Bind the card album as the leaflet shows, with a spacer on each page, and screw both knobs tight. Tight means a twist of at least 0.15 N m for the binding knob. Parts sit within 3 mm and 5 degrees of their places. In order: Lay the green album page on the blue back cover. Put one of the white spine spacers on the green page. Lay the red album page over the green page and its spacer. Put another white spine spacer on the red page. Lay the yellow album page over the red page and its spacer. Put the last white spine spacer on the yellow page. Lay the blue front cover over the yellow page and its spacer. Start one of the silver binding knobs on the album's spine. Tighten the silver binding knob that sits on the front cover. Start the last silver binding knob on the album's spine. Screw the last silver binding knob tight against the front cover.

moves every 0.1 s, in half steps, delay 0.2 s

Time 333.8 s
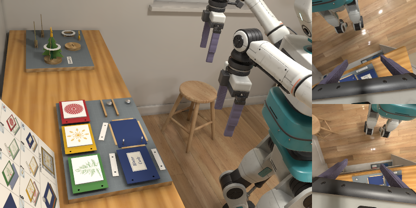C534 R566624527500600500504500400128e606570590 L571640438500600500505500400128e611584375

hold
B503500504
B511500514
B521501528
R495502497 L497502497 B531501542
B540502554
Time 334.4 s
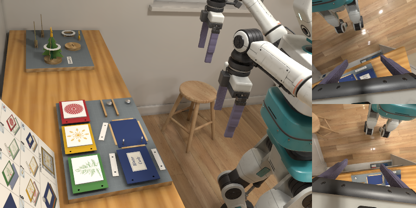C534 R563624524500600500507500400128e602570589 L570640435499600500507500400128e611584374

B547502563
R498500498 L500502498 B552503569
B554504572
B554504573
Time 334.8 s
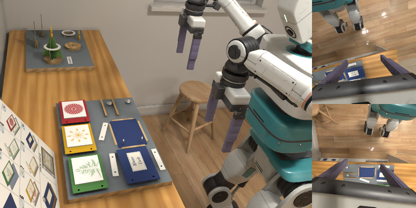C534 R540624503500600500524500403128e571570575 L563640417500600500524500403128e613584364

L500500498 B553504572
B549503567
B543502559
B536502548
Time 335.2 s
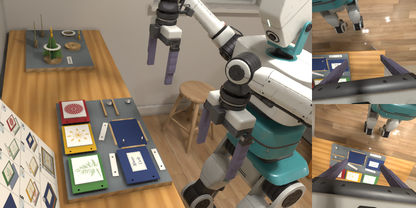C534 R516624470500600500545500411128e531570547 L558640391500600500545500411128e619584351

L502498502 B527501536
R502500502 B517501523
B507500510
R501498504 L501498504
